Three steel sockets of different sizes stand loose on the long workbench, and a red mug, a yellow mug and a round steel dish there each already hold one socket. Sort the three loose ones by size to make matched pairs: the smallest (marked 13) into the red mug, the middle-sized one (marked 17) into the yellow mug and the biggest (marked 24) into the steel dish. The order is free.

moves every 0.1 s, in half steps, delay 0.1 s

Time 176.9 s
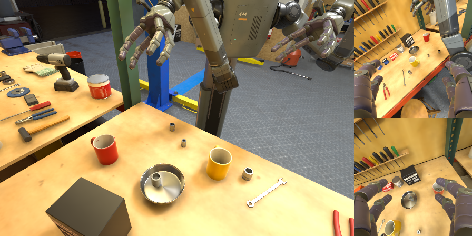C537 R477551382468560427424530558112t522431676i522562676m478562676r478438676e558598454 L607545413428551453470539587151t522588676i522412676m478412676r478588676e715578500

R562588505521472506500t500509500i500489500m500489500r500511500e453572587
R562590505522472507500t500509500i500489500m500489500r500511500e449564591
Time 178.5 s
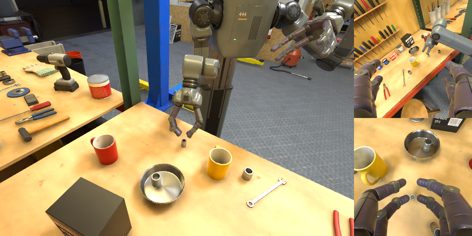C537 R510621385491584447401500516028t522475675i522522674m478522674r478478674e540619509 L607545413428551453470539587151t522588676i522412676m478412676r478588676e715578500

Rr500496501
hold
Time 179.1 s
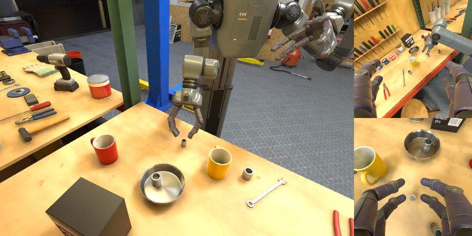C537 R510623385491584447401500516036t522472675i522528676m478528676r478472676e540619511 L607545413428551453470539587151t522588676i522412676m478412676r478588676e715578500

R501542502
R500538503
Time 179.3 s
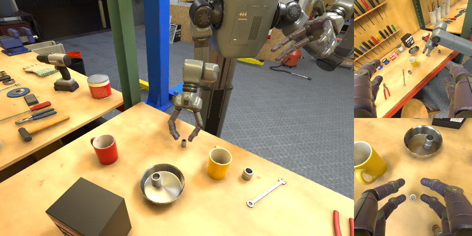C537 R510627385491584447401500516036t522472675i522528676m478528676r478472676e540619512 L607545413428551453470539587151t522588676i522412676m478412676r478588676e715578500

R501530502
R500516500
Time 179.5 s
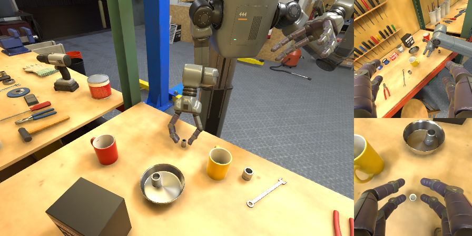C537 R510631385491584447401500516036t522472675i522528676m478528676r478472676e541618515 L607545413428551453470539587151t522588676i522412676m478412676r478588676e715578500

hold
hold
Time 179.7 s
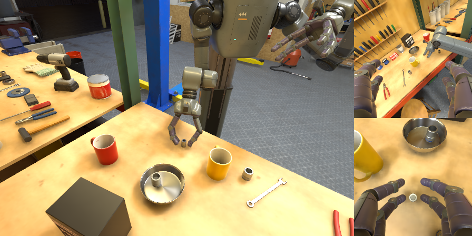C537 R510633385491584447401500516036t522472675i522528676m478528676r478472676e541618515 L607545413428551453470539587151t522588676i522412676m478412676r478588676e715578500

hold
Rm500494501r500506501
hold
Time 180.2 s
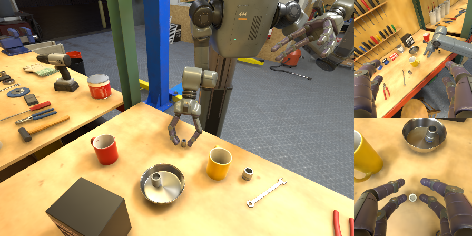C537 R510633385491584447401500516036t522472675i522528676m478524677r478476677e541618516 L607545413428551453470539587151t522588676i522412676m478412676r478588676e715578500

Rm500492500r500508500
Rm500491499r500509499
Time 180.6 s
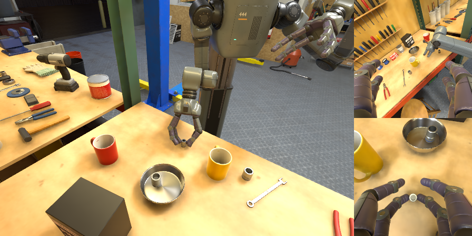C537 R510633385491584447401500516036t522472675i522528676m478518678r478482678e541618515 L607545413428551453470539587151t522588676i522412676m478412676r478588676e715578500

hold
Rm500489497
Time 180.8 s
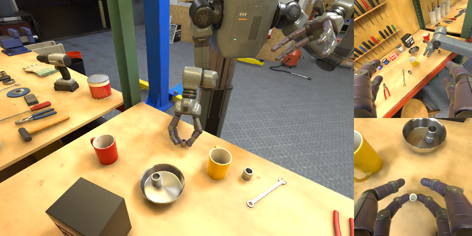C537 R510633385491584447401500516036t522472675i522528676m478518678r478482679e541618515 L607545413428551453470539587151t522588676i522412676m478412676r478588676e715578500

hold
R500502500
R500500500
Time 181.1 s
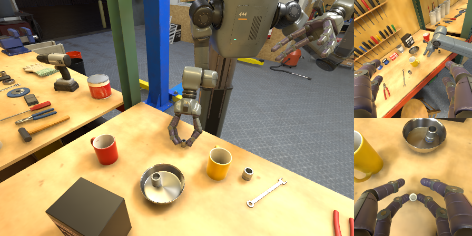C537 R510633385491584447401500516036t522472675i522528676m478517679r478483679e541618515 L607545413428551453470539587151t522588676i522412676m478412676r478588676e715578500

R500490500
R500476500
R500460500e492504481
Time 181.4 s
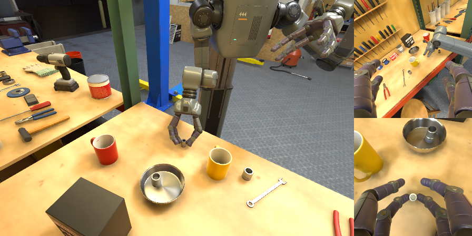C537 R510631385491584447401500516036t522472675i522528676m478517679r478482679e541618514 L607545413428551453470539587151t522588676i522412676m478412676r478588676e715578500

R500452500e491504477
R500456500
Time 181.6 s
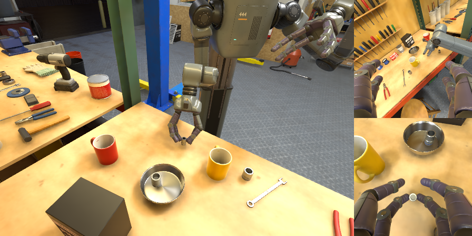C537 R510627385491584447401500516036t522472675i522528676m478517679r478482679e540619512 L607545413428551453470539587151t522588676i522412676m478412676r478588676e715578500

R500466500
R500482500
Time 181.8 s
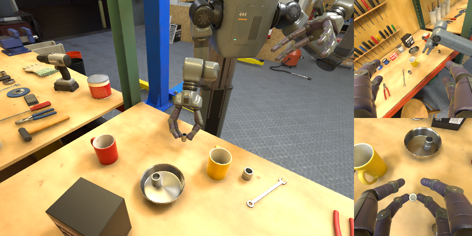C537 R510623385491584447401500516036t522472675i522528676m478517679r478482679e540619511 L607545413428551453470539587151t522588676i522412676m478412676r478588676e715578500

hold
hold
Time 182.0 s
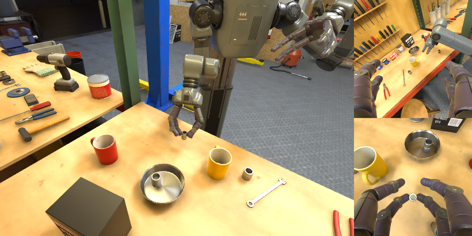C537 R510621385491584447401500516036t522472675i522528676m478517679r478482679e540619509 L607545413428551453470539587151t522588676i522412676m478412676r478588676e715578500

R483482496500502500500
R465464490500506500500
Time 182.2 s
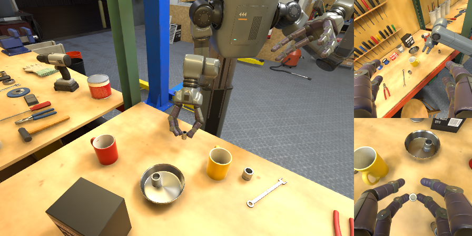C537 R510620385491584447401500516036t522472675i522528676m478517679r478482679e540619508 L607545413428551453470539587151t522588676i522412676m478412676r478588676e715578500

R440450483500510500500
R420444477500516500500e468500422
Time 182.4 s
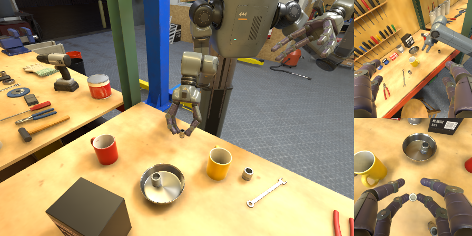C537 R507617384490584447402500518036t522472675i522528676m478517679r478482679e539619505 L607545413428551453470539587151t522588676i522412676m478412676r478588676e715578500

R403446472500520500500e460494416
R393454470500520500500e458488417 L499500498
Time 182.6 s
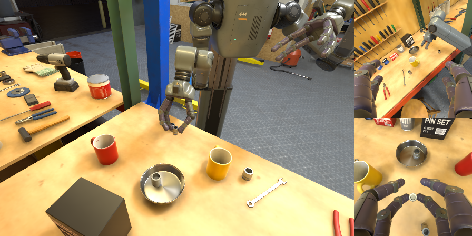C537 R496609381486584448403500525036t522472675i522528676m478517679r478482679e534619492 L607545413428551453470539587151t522588676i522412676m478412676r478588676e715578500

R387464470500522500500e455484423
R386470471500524500500e453482430
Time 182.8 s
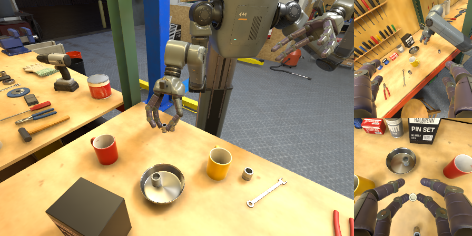C537 R486606378484584449405500531036t522472675i522528676m478517679r478482679e532618487 L607545413428551453470539587151t522588676i522412676m478412676r478588676e715578500

R386478471501524502500e451480437
R385484470500522503500e450476445
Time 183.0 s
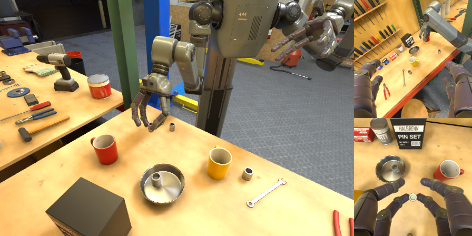C537 R471602374479585451409501541036t522472675i522528676m478517679r478482679e524615476 L607545413428551453470539587151t522588676i522412676m478412676r478588676e715579500

R385494470498520501500e451476455
R389502471498518501500e452476462
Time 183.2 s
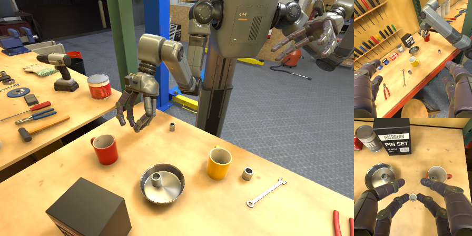C537 R458600371475585453412500548036t522472675i522528676m478517679r478482679e518612470 L607545413428551453470539587151t522588676i522412676m478412676r478588676e715578500

R405510476498514501500e458480473
R422516480500508503500e466486485
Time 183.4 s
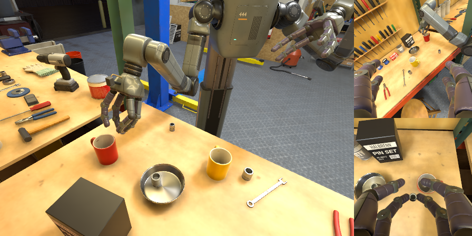C537 R449601368473585455415501553036t522472675i522528676m478517679r478482679e515610468 L607545413428551453470539587151t522588676i522412676m478412676r478588676e715578500

R443518486500504503500e476492494
R465518490e484496500
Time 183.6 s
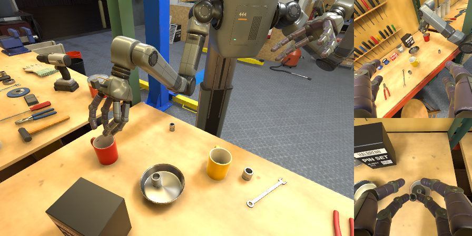C537 R438603366471585456417500556036t522472675i522528676m478517679r478482679e510608465 L607545413428551453470539587151t522588676i522412676m478412676r478588676e715578500

R485510495
R496504498498500501500
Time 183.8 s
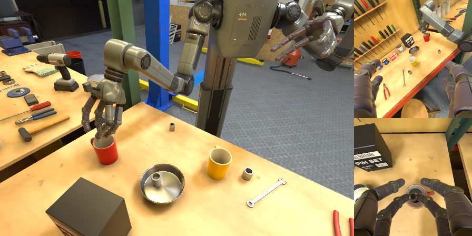C537 R435604365471585456417500556036t522472675i522528676m478517679r478482679e509607465 L607545413428551453470539587151t522588676i522412676m478412676r478588676e715578500

hold
hold
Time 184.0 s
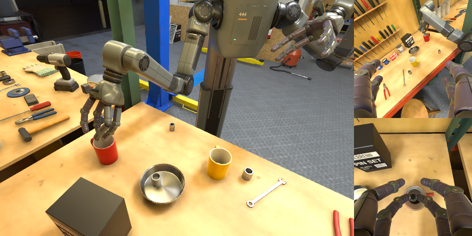C537 R434605365470585456417500556036t522472675i522528676m478517679r478482679e509607465 L607545413428551453470539587151t522588676i522412676m478412676r478588676e715578500

R498510507
R495524512
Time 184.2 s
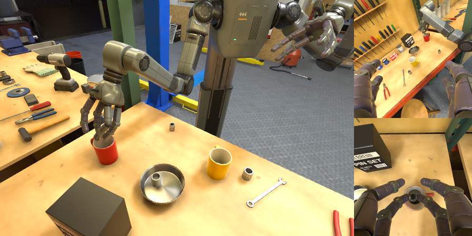C537 R435605365470584455417500556036t522472675i522528676m478517679r478482679e509608466 L607545413428551453470539587151t522588676i522412676m478412676r478588676e715578500

R498534510
R498538504
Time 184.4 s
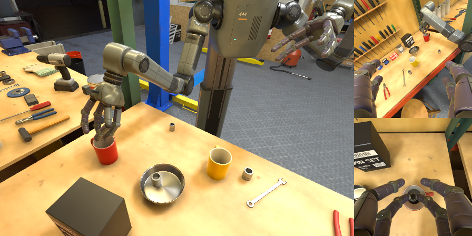C537 R434607366470585456417500556036t522472675i522528676m478517679r478482679e510609467 L607545413428551453470539587151t522588676i522412676m478412676r478588676e715578500

R498532501
R500524500
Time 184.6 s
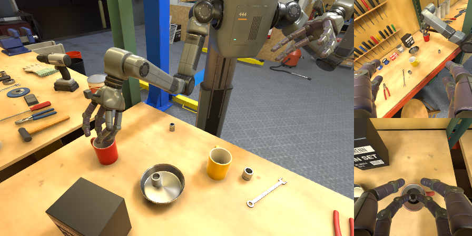C537 R434613366470585456417500556036t522472675i522528676m478517679r478482679e511610469 L607545413428551453470539587151t522588676i522412676m478412676r478588676e715578500

hold
hold
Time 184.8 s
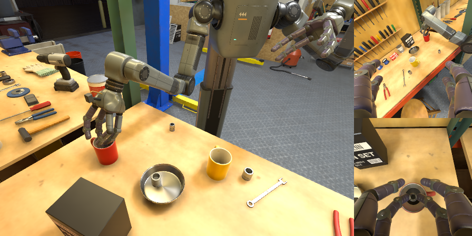C537 R434614366470584456417500556036t522472675i522528676m478517679r478482679e511610470 L607545413428551453470539587151t522588676i522412676m478412676r478588676e715578500

hold
R501500502
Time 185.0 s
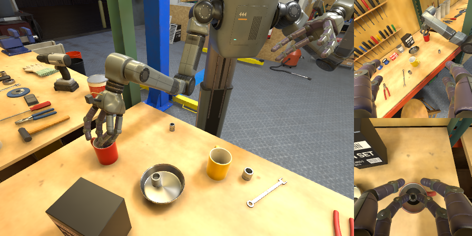C537 R434615366470584456417500556036t522472675i522528676m478517679r478482679e512610470 L607545413428551453470539587151t522588676i522412676m478412676r478588676e715578500

Rm500505500r500497500
Rm500509500r500496500
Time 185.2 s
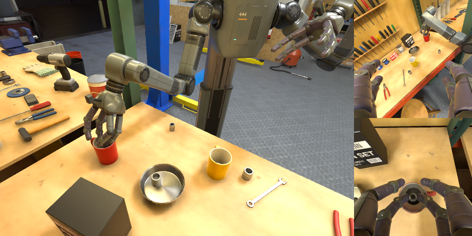C537 R434615366470584456417500556036t522472675i522528676m478517679r478482679e512610470 L607545413428551453470539587151t522588676i522412676m478412676r478588676e715578500

Rr500494500
Rr500497499
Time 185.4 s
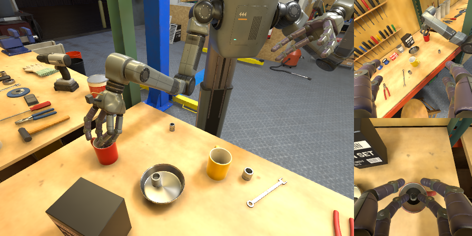C537 R434615366470584456417500556036t522472675i522528676m478524679r478479679e512610470 L607545413428551453470539587151t522588676i522412676m478412676r478588676e715578500

Rm500500498r500499498
Rm500497497
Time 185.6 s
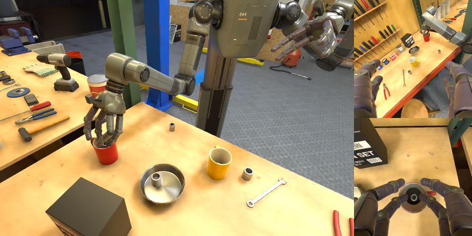C537 R434615366470584456417500556036t522472675i522528676m478524677r478478678e512610470 L607545413428551453470539587151t522588676i522412676m478412676r478588676e715578500

hold
Rm500499499
Rm500501500r500499499
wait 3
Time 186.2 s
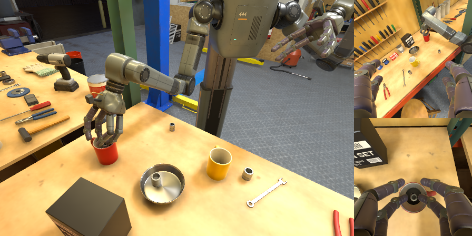C537 R434615366470584456417500556036t522472675i522528676m478523676r478477676e512610470 L607545413428551453470539587151t522588676i522412676m478412676r478588676e715578500

R500474500t500497500i500503500m500508500r500492499
R507452505r500493500
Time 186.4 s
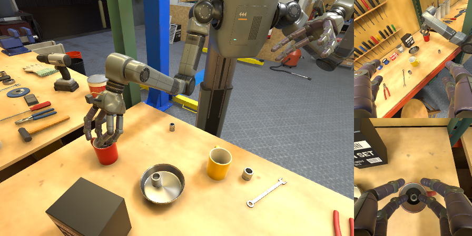C537 R434613366470584456417500556037t522472675i522528676m478524676r478476676e511610469 L607545413428551453470539587151t522588676i522412676m478412676r478588676e715578500

R535450525500504500500r500494500
R568464549502508499500e534518524
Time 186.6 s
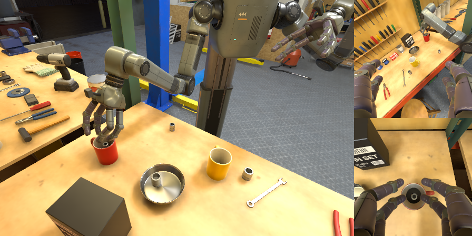C537 R437607368470584456418500557041t522470675i522530676m478530676r478471676e513610468 L607545412428551453470539587151t522588676i522412676m478412676r478588676e715578500

R590484565502512499500e550528544
R599502573503514497500e565530555
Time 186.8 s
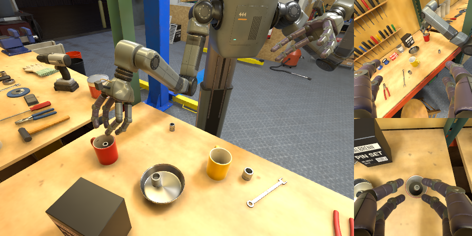C537 R446605375468584457420501560042t522469675i522530676m478531676r478470676e518613473 L607545413428551453470539587151t522588676i522412676m478412676r478588676e715578499

R599518576505516496500e573526564
R598524574506516498500e575522570
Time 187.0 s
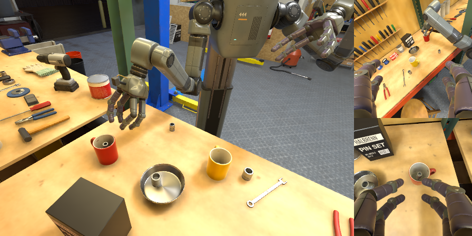C537 R457606384466585460424501565042t522469675i522531676m478531676r478470676e526616480 L607545413428551453470539587151t522588676i522412676m478412676r478588676e715578500

R598528572506516498500e575518575
R595530571505516496500e574510581
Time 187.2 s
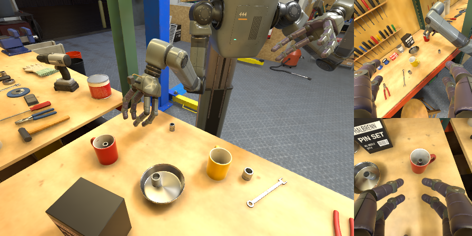C537 R465609390465586462427500568042t522469675i522531676m478531676r478470676e530617485 L607545413428551453470539587151t522588676i522412676m478412676r478588676e715578500

R592532571503514497500e558506590
R590534568503512497500e526504604
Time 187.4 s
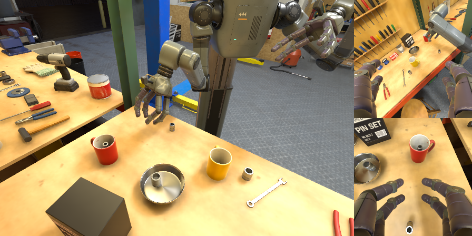C537 R475612397464586465431500572042t522469675i522531676m478531676r478470676e538619493 L607545413428551453470539587151t522588676i522412676m478412676r478588676e715578500

R579536559503510497500e495500605
R566536549503508497500e488494594
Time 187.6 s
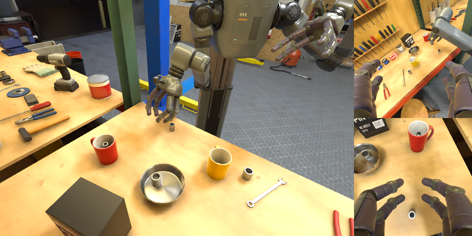C537 R485615405462586467434500575042t522469675i522531676m478531676r478470676e542619505 L608545413428551453470539587151t522588676i522412676m478412676r478588676e715579499

R548534538e486492573
R534526524e492492552
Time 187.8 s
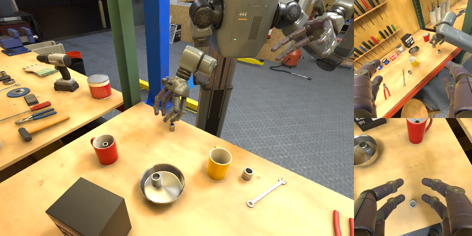C537 R492620410462587468436500577042t522469675i522531676m478531676r478470676e540618520 L607545413428551453470539587151t522588676i522412676m478412676r478588676e715578500

R519516513e499496527
hold
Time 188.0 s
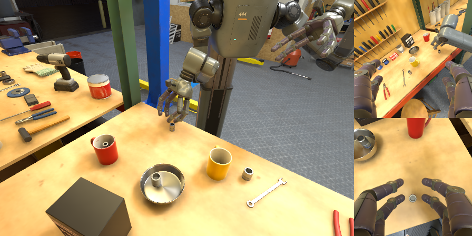C537 R494621412462587468436500577042t522469675i522531676m478531676r478470676e539617523 L607545413428551453470539587151t522588676i522412676m478412676r478588676e715578500

hold
hold
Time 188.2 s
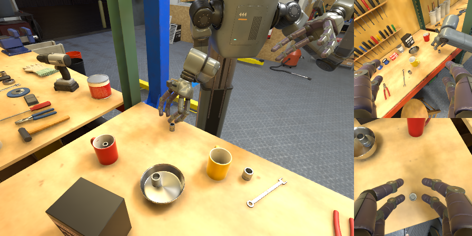C537 R495622412462587468436500577042t522469675i522531676m478531676r478470676e539617523 L607545413428551453470539587151t522588676i522412676m478412676r478588676e715578500

R503516500
R503530500
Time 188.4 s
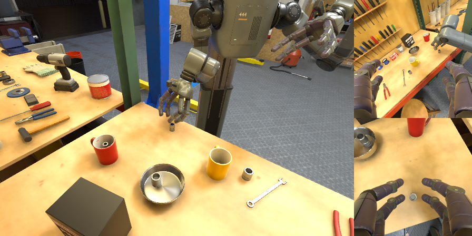C537 R495623412463587469436500577042t522469675i522531676m478531676r478470676e540617524 L607545413428551453470539587151t522588676i522412676m478412676r478588676e715578500

R503540500e485494529
R503542500e478494529
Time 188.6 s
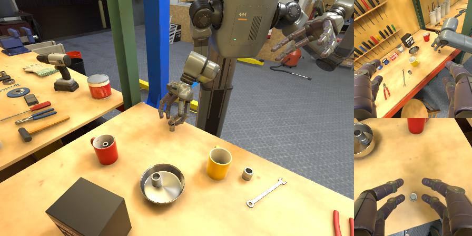C537 R495626412463587469436500577042t522469675i522531676m478531676r478470676e540617525 L607545413428551453470539587151t522588676i522412676m478412676r478588676e715578500

R501536502
R498524501
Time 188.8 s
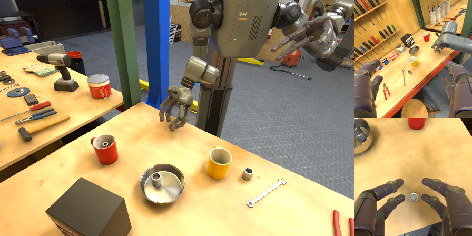C537 R495630412462587469436500577042t522469675i522531676m478531676r478470676e538616528 L607545413428551453470539587151t522588676i522412676m478412676r478588676e715578500

R498512501
R500504500
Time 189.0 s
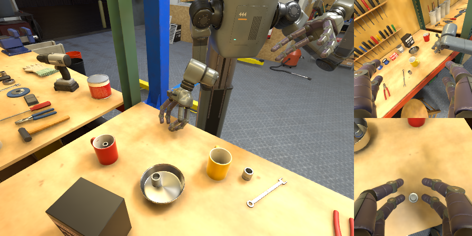C537 R495633412463587469436500577042t522469675i522531676m478531676r478470676e538616530 L607545413428551453470539587151t522588676i522412676m478412676r478588676e715578500

hold
hold
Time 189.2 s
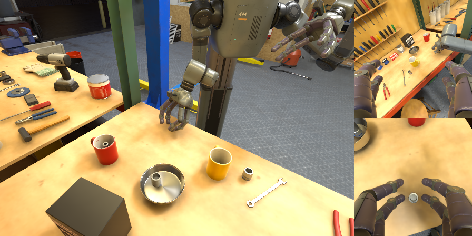C537 R495633412463587469436500577042t522469675i522531676m478531676r478470676e538616530 L607545413428551453470539587151t522588676i522412676m478412676r478588676e715578500

Rm500491500r500509500
Rm500494502r500506502
Rm500494502r500506502
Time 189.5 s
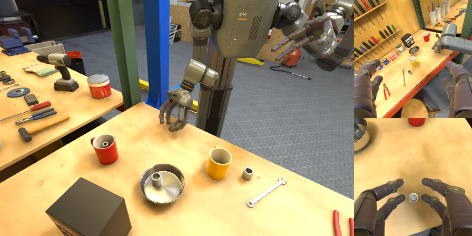C537 R495633412463587469436500577042t522469675i522531676m478527676r478474676e538616530 L607545413428551453470539587151t522588676i522412676m478412676r478588676e715578500

Rm500493501r500507501
Rm500491499r500509499
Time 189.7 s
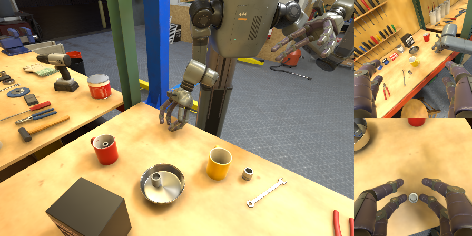C537 R495633412463587469436500577042t522469675i522531676m478524678r478476678e538616530 L607545413428551453470539587151t522588676i522412676m478412676r478588676e715578500

Rm500490499r500510499
Rm500490498r500511498
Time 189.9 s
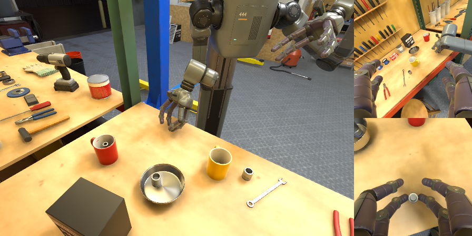C537 R495633412463587469436500577042t522469675i522531676m478521678r478480678e538616530 L607545413428551453470539587151t522588676i522412676m478412676r478588676e715578500

Rm500489498
Rm500489497r500511497
hold
